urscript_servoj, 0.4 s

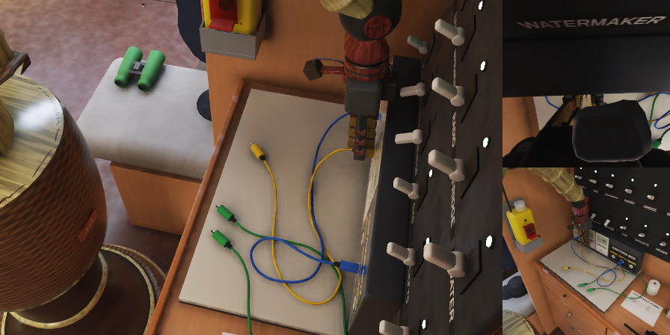R joints -21 26 28 81 -4 39 20, 653 227 954, 13 0 -99, 7 -100 1, 14. Torso joints 260. Camera 638 -366 1648, -18 57 -80, 95 30 0
servoj([-0.3642, 0.4519, 0.4820, 1.4130, -0.0692, 0.6731, 0.3485])
rq_move(229)
set_torso([0.260])

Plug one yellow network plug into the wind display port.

servoj([-0.3608, 0.4637, 0.4767, 1.3955, -0.0771, 0.6635, 0.3527])
rq_move(255)
